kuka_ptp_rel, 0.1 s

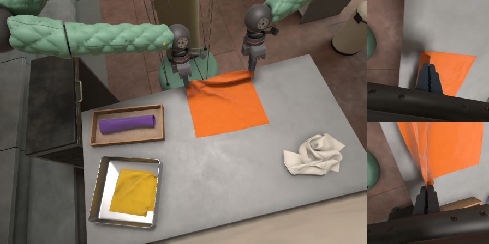R joints 96 35 -122 132 55 -70 16, 569 -74 86, 31 0 -95, 95 0 31, 3. L joints 91 55 -117 135 -128 70 -1, 571 211 87, 30 0 -95, 95 0 30, 2. Torso joints 721. Base. Camera 1028 -109 830, -36 -2 -93, 21 97 -10

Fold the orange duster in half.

R: PTP_REL {A1 0.60, A2 -0.03, A3 0.96, A4 -2.92, A5 6.79, A6 0.88, A7 -4.80}
R: GRIP(0.0)
L: PTP_REL {A1 0.82, A2 -0.85, A3 0.83, A4 -3.07, A5 6.67, A6 -0.11, A7 -4.55}
L: GRIP(0.0)
